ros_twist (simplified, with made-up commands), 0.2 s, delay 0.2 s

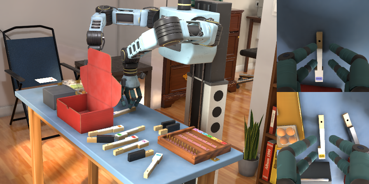R 440 -132 85, 0 0 -100, -19 98 0, 22, tips 19 -19 131, 19 19 131, -19 19 131, -19 -19 131. L 346 74 43, -2 0 -100, -35 94 1, 21, tips 19 19 131, 19 -18 131, -19 -19 131, -19 19 131. Base. Camera 975 1488 595, -41 -86 -31, -91 42 3

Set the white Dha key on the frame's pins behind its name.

right_twist: {linear: {x: 0.000, y: 0.000, z: 0.000}, angular: {x: 0.00, y: 0.00, z: 0.00}}
right_gripper: {position: 0.022}
right_thumb: {thumb_x: 0.000, thumb_y: 0.000, thumb_z: 0.000}
right_index: {index_x: 0.000, index_y: 0.000, index_z: 0.000}
right_middle: {middle_x: 0.000, middle_y: 0.000, middle_z: 0.000}
right_ring: {ring_x: 0.000, ring_y: 0.000, ring_z: 0.000}
left_twist: {linear: {x: 0.002, y: 0.005, z: 0.000}, angular: {x: 0.00, y: 0.00, z: 0.00}}
left_gripper: {position: 0.022}
left_thumb: {thumb_x: 0.000, thumb_y: 0.000, thumb_z: 0.000}
left_index: {index_x: 0.000, index_y: 0.000, index_z: 0.000}
left_middle: {middle_x: 0.000, middle_y: 0.000, middle_z: 0.000}
left_ring: {ring_x: 0.000, ring_y: 0.000, ring_z: 0.000}
cmd_vel: {linear: {x: 0.000, y: 0.000}, angular: {z: 0.00}}
